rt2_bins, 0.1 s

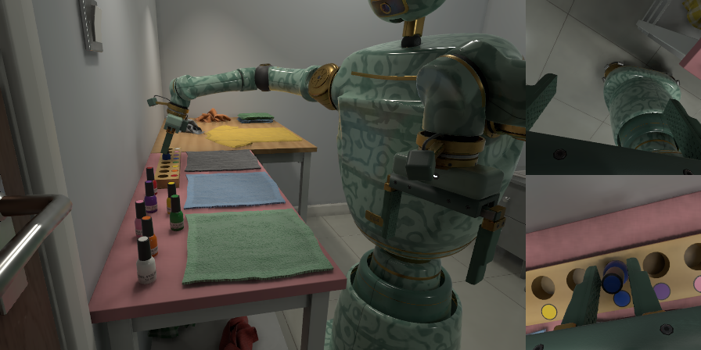R 484 -616 863, 33 -11 -94, -33 -94 -1, 28. L 380 250 909, -1 0 -100, 0 -100 0, 110. Base. Camera 764 450 1132, -50 -80 -32, -85 53 2

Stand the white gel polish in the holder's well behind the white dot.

0 127 128 137 128 128 128 189 128 128 128 128 128 128 0 128 128 128
